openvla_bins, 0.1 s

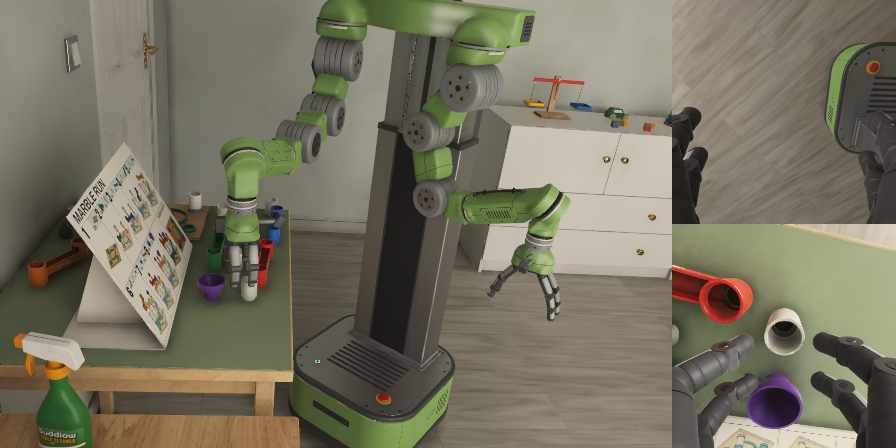R -203 106 1250, -9 91 41, 30 42 -86, 46, tips 19 -31 146, 18 31 146, -18 31 147, -18 -31 147. L 451 185 1421, -9 91 41, -79 -31 52, 126, tips 18 74 147, 18 -74 147, -18 -74 147, -18 74 147. Base. Camera 688, 9 -91 -41

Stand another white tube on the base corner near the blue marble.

128 133 130 128 126 127 93 128 128 128 128 128 128 128 128 128 128 128 128 128 128 128 128 128 128 255 128 128 128 128 128 128 128 128 128 128 128 128 128 128 128
